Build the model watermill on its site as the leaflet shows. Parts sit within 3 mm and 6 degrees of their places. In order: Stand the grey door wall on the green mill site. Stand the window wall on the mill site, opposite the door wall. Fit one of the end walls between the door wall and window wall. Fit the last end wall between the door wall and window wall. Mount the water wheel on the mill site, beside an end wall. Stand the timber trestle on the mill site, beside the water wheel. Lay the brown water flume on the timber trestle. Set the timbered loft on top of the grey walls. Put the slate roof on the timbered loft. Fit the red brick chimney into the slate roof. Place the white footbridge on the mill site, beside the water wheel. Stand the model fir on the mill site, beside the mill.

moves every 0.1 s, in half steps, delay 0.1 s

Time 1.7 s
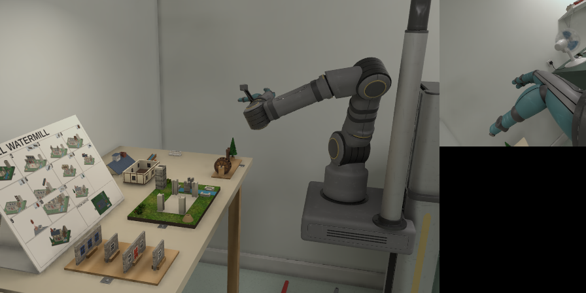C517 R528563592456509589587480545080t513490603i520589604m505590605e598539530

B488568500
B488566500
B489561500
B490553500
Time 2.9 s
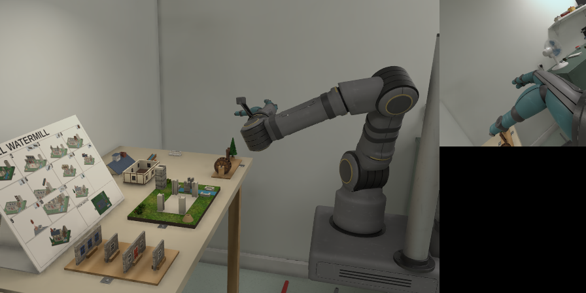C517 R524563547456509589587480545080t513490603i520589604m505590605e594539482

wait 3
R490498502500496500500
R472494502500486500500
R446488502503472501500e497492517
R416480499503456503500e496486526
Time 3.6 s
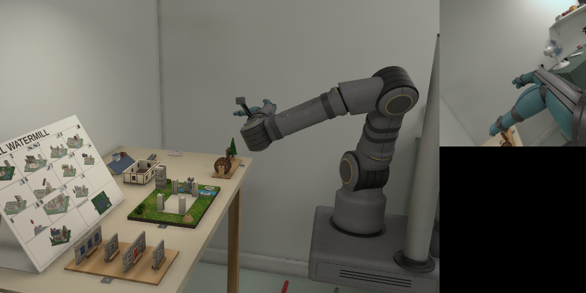C517 R521563547452508587585480549080t513490603i520589604m505590605e594539483

R388474489505442502500e493482534
R363472474504428500500e492480541
R346470456504416498500e490480551
R335472432502404495500e490480560
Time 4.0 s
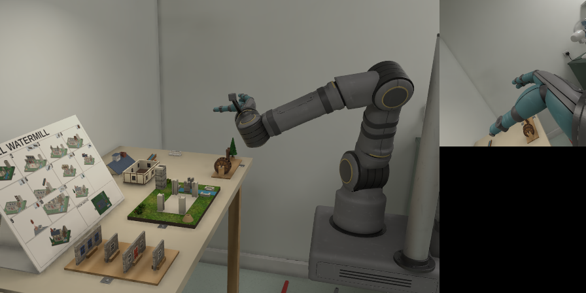C517 R504559545429506570568479571080t513490603i520589604m505590605e592536487

R334474406503396492500e488480567
R345482381505390487500e486482570
R363490362506386480500e484484575
R390504350507386473500e481488579
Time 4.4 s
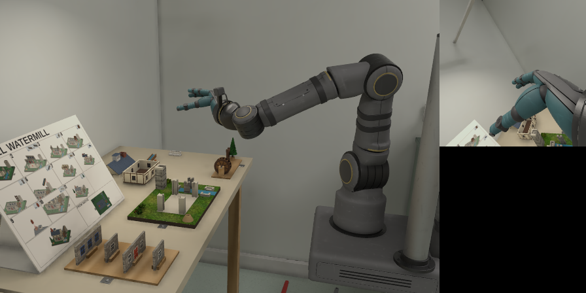C517 R475554529402509519516476596080t513490603i520589604m505590605e590533499

R422518351511390466500e478492582
R453534361516398462500e475498581
R481550381520406458500e474504582
R503562411526416455500e474510582
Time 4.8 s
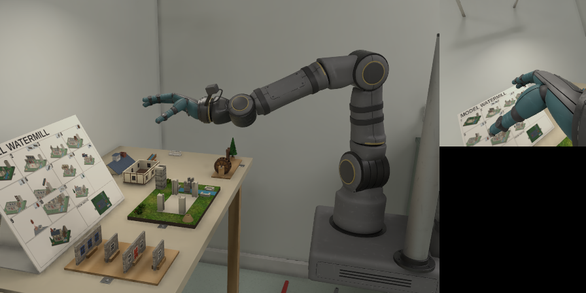C517 R459557501414527457451474583080t513490603i520589604m505590605e587531512

R519568441531428453500
R530574473534442454500
R533574500537452457500e477518570
R533572520535464462500e479520565
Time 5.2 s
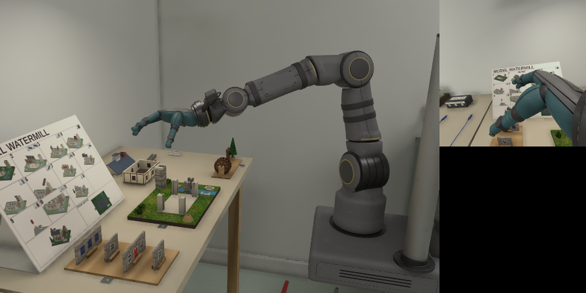C517 R462569487451556433414482548080t513490603i520589604m505590605e582533525

R529564535534474465500e479520556
R523554542531482471500e482518543
R519542542527488477500e486514533
R514532535521492484500e491512524
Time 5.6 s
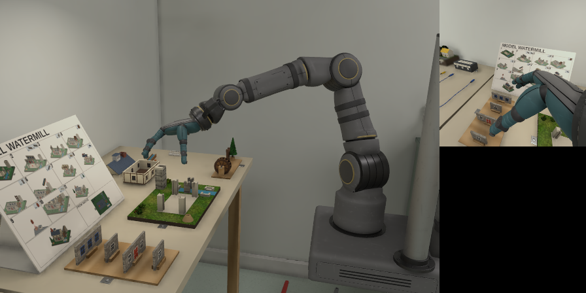C517 R468582492478577440404495529080t513490603i520589604m505590605e579536535

R508520523513496490500e493508514
R503510512
hold
hold
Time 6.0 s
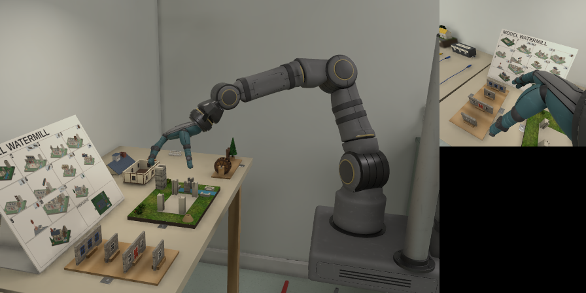C517 R471586497486584447403500525080t513490603i520589604m505590605e578538538

hold
R490514492t500504501i500492501m500495500
R476532480t500510501i500487501m500489500
R459556462t500511501i500486501m500488500
R447574451t500513500i500489500m500488500
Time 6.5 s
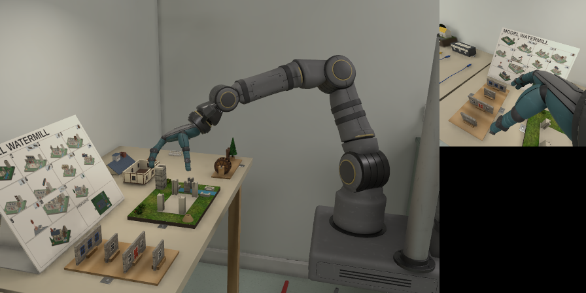C517 R469589495486584447403500525077t513493604i520581605m505585605e576538538

R442588445t500511500i500489500m500488500
R441594443t500512500i500489500m500488500
R447596447502502499500t500513500i500489500m500488500
R454594451t500511500i500495500m500488500
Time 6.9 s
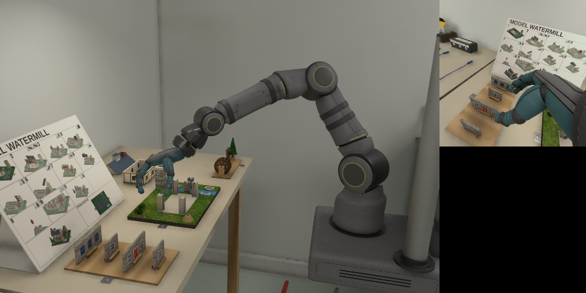C517 R458605485486584447403500525044t513510605i520566606m505568605e559544531

R468578464t500509500i500494500m500495500
R480558476t500503500m500495500
R492532488t500503500
Rt500504499i500497499m500496499
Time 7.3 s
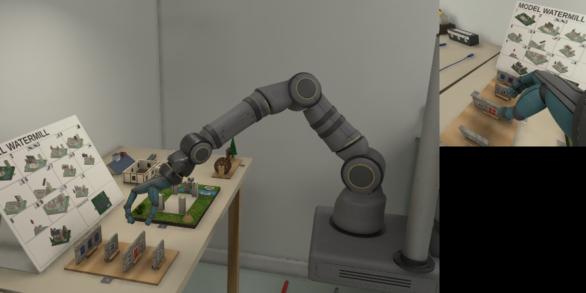C517 R453617479487584448403500526028t513519605i520559606m505560605e552548526

Rt500502500i500499500m500499500
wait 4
R499498503
R500498504
hold
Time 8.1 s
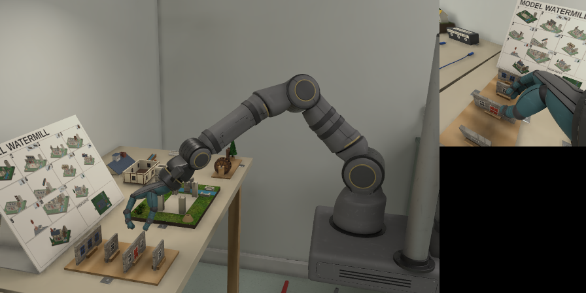C517 R453619478486584448403500526024t513521605i520558606m505558605e551549525

hold
hold
R499512492
R496528482498498501500
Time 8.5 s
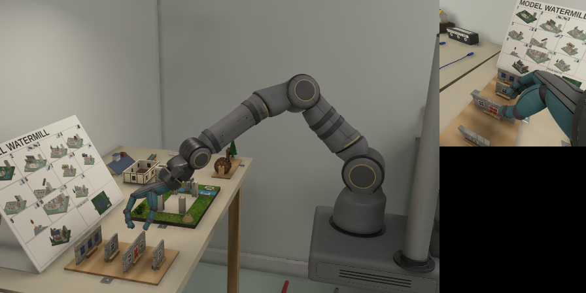C517 R453619479486584448403500526024t513521605i520558606m505558605e551549525

R494538476
R494538476
R495532480
R496528482
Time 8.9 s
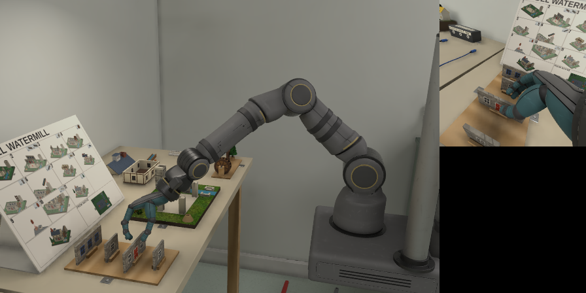C517 R452625475487584447403500525024t513521605i520558606m505558605e549551522

R497518488
hold
hold
hold
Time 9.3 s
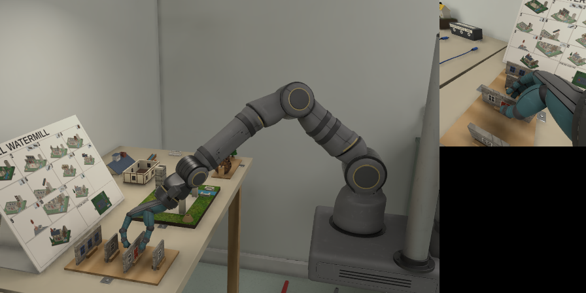C517 R451629472486584447403500525024t513521605i520558606m505558605e547552519

R501498502t500503500i500496500m500497500
Rt500505500i500494500m500495500
Rt500505500i500494500m500495500
Rt500505500i500493500m500495500
Rt500505500i500494500m500495500
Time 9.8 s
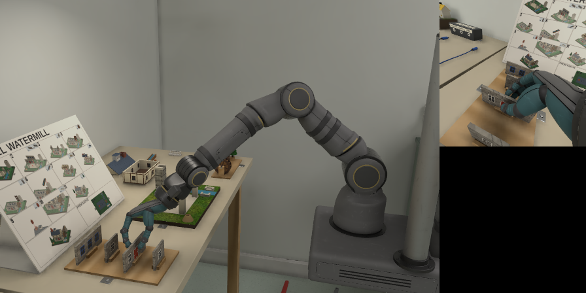C517 R451628473486584447403500525014t513525605i520552606m505553605e547552519

Rt500505500i500493500m500495500
Rt500505500i500493500m500494500
Rt500505500i500494499m500494500
R501496502t500501500i500497499m500494500
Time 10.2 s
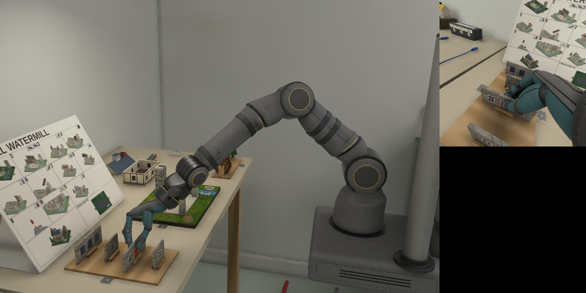C517 R451628473486584447403500525003t513530605i520545606m505547606e547552519

R501484502t500504499i499496499m500499499
R501468506i499497499
R506454524
R514446546503500501500
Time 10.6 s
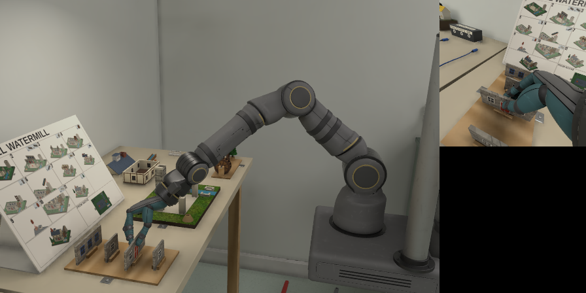C517 R451625473486584447403500525002t512530605i520543606m505546605e547551520

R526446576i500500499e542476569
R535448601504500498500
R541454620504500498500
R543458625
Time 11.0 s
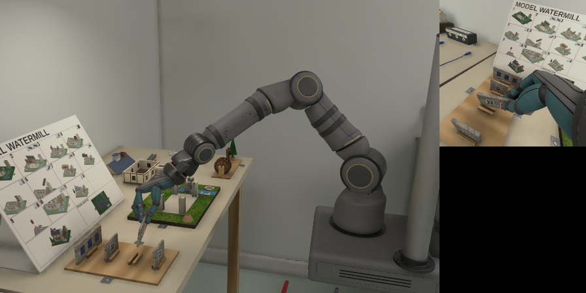C517 R456616486486585449403500525002t512529605i520541605m505546605e554547529

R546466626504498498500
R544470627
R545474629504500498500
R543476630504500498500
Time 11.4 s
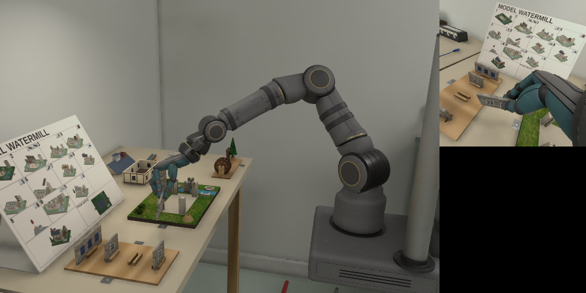C517 R464611508487586450403500525002t512529605i520541605m505546605e566546544

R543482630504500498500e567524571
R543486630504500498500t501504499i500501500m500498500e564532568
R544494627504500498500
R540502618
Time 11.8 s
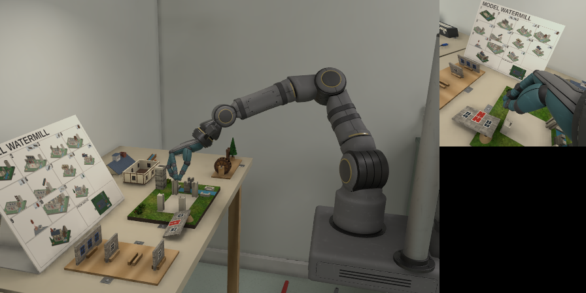C517 R472607531487587453403500525000t512532605i519540605m505545605e578549556

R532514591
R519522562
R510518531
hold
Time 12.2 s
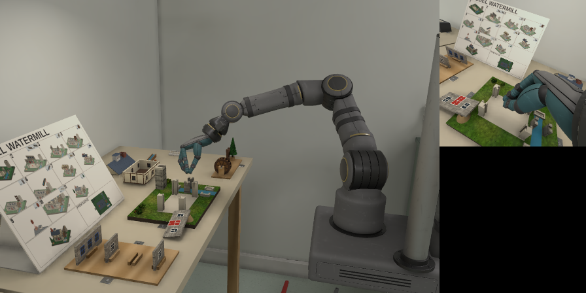C517 R477610546488588453403500525000t512533604i519539605m505544605e586554564

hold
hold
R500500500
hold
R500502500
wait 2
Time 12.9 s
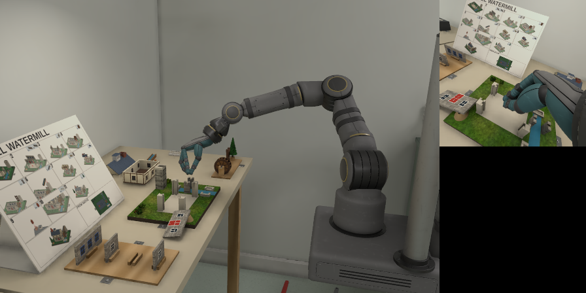C517 R478611546488588453403500525000t512533604i519539605m505544605e586555564

hold
R495502480505500498500i501502501
R488506459512498492500t500495500i502510502m500508501
R484510439523496487500t500480501i503525503m500519502
R480512432531496482500t500470501i503532501m500528501
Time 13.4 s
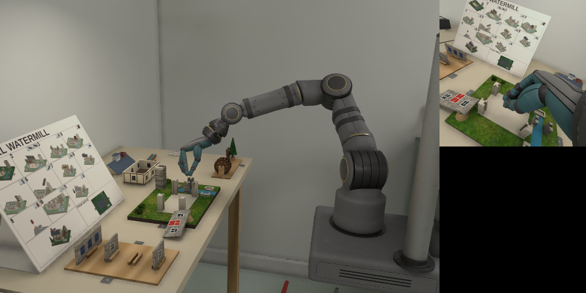C517 R477612542490590457403501525001t512531604i520543606m505547606e582551560

R481512429539494480500t500473500i501527500m500522500
R480512428541494479500i498517498m500517499
R481514429541494479500i498510498m500509499e439476422
R483518429540496477500i499505498e436490432
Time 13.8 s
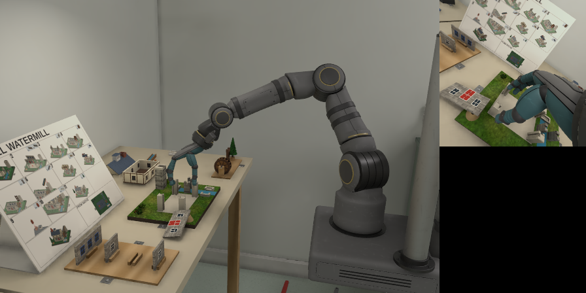C517 R474614532501597475403507522055t512504605i521572607m505572606e574545549

R482520431540496477500e433504440
R482524431541494479500i500501499e430514442
R484530430541494479500e427524445
R487538431537494481500
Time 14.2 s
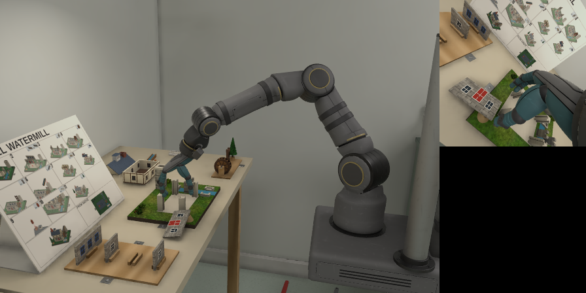C517 R471618521515599499404515522063t512501605i520577605m505577606e563544538

R491544447527496486500
R495544465
R500530485
R499514494500500500500
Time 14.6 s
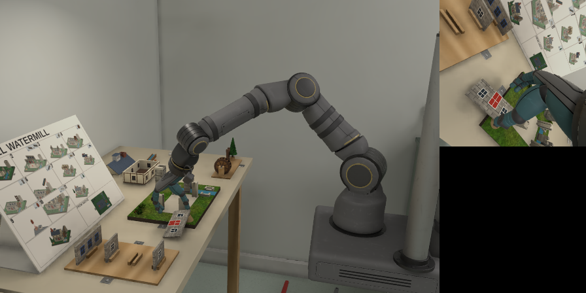C517 R469625512525595517405521523063t512501605i520577605m505577606e552549530

R500502500500500500500
hold
hold
hold
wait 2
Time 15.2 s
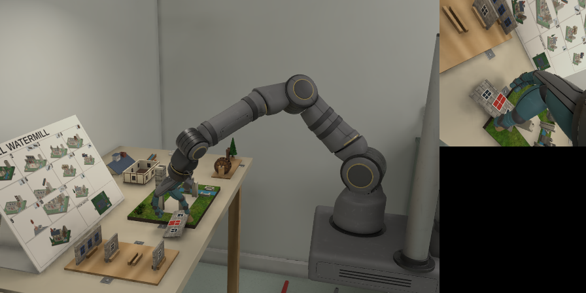C517 R469626511525595517405521523063t512501605i520577605m505577606e551550530

hold
R503510503
R506520504
R509530505501500502500
R509532505
R510532502
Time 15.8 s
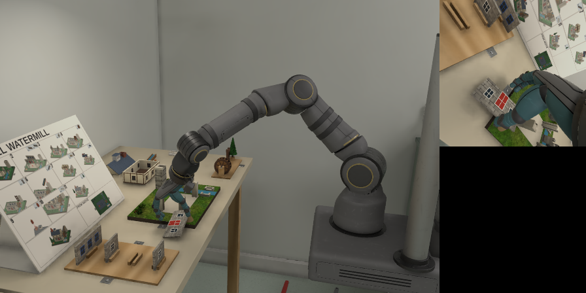C517 R470630511524595517405520523063t512501605i520577605m505577606e551550530

R508530503
R505520502
hold
hold
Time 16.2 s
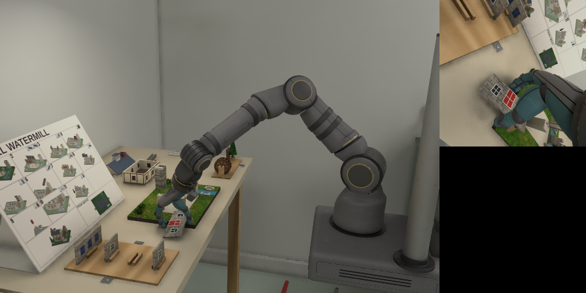C517 R471635511524595518405520523063t512501605i520577605m505577606e550551530

hold
Rt501501500i500497500m500498500
Rt501504500i500494500m500496500
Rm500495500
Ri500494500m500495500
Rt500504500i500494500m500495500
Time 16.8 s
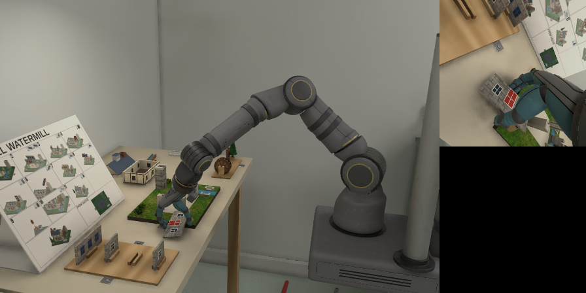C517 R472635511524595518405520523057t513504605i520572605m505574606e550551530

R501500502i500495500m500495500
Rt500504500i500495500m500495500
Rt500504500i500495500m500494500
Rt500499500i499500500m500494500
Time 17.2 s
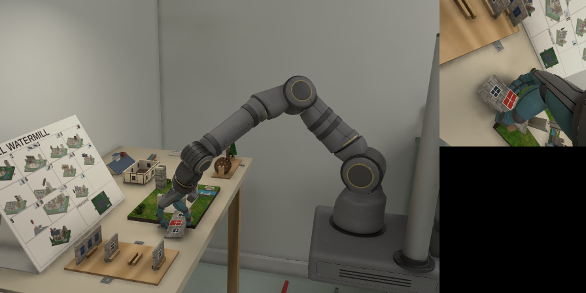C517 R472635511524595518405520523048t513507605i520567605m505568606e550551530

Ri499500500m500499500
Rt500505500i499498500m500499499
Rt500510500i500496500m500498499
R501496502t500509500
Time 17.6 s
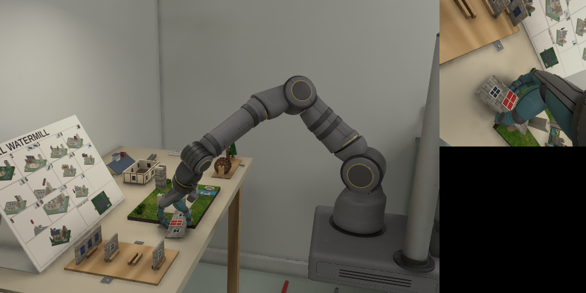C517 R472635511524595518405520523047t513506605i520566605m505566606e550551530

R501488502m500497499
R500478500i500496499m500496499
R503470497501498502500
R506468495499494503500
